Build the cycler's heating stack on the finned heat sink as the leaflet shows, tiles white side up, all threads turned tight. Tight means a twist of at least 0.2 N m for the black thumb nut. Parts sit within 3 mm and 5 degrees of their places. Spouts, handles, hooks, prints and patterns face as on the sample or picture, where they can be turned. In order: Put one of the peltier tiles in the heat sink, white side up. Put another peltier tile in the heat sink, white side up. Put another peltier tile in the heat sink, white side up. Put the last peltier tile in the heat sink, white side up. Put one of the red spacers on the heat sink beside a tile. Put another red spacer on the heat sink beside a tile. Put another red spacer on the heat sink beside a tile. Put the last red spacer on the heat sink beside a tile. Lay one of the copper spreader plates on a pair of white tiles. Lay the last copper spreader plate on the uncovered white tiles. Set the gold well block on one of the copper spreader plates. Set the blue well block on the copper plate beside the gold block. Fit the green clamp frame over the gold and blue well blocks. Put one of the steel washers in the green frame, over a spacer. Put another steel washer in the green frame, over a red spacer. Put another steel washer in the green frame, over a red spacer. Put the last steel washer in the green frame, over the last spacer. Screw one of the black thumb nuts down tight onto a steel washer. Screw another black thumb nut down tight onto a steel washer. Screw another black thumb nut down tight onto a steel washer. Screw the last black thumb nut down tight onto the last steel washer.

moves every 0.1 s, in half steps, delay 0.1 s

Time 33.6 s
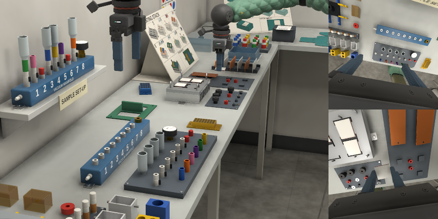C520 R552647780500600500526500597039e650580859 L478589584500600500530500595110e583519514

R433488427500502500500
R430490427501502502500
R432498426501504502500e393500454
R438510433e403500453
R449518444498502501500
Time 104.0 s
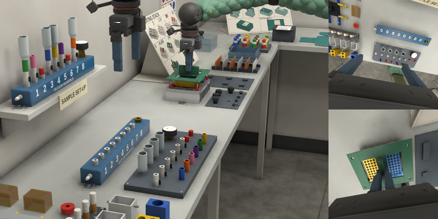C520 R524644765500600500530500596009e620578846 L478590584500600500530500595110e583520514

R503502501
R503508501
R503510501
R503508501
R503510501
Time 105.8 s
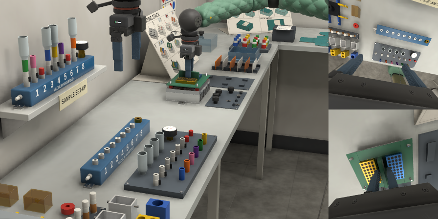C520 R524650765500600500530500596020e620581846 L478590584500600500530500595110e583520514

R506464499
R514452497
R533458486500502500507
R561478474500504500500e513490507
R579504466500506500500e516500509
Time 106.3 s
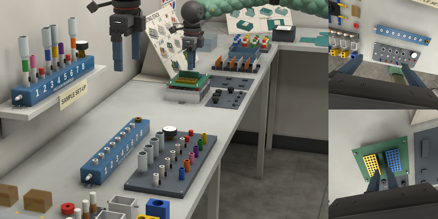C520 R529641762500600500531500595020e623577848 L478590584500600500530500595110e583520514

R585524460500508500500e517510511
R587540459500508500500
R580548463500506500500
R575552466499506498500
R564554472
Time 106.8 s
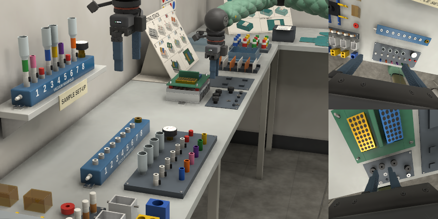C520 R551650751500600501537500593027e628582851 L478590584500600500530500595110e583520514

R552550478498504501500
R537546484e496520497
R521536493e493516495
R510524497
R504512500
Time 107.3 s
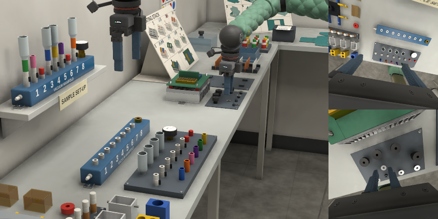C520 R561663747500600500539500592027e629587851 L478589584500600500530500595110e583519514

hold
hold
hold
R503504501
R504512500
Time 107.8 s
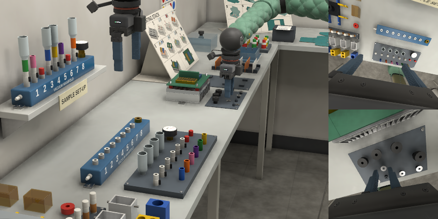C520 R561664747500600500539500592027e629588851 L478590584500600500530500595110e583519514

R505518502
R504518503
R503514501
R503508501500500500500
R503502501
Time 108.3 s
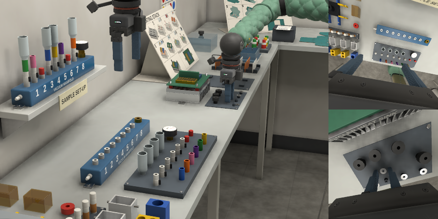C520 R562669747500600500539500592027e629590851 L478590584500600500530500595110e583519514

hold
R503500501500500500485
hold
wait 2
R503498501
R503486501500500500495
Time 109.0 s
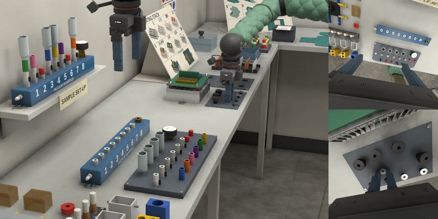C520 R562669747500600500539500592016e629590851 L478590584500600500530500595110e583519514

R498470501
R478450498500504500500
R456434494500508500500e464468483
R433432491500508500500e451468477
R417434491500510500500e444472469 Le484492513
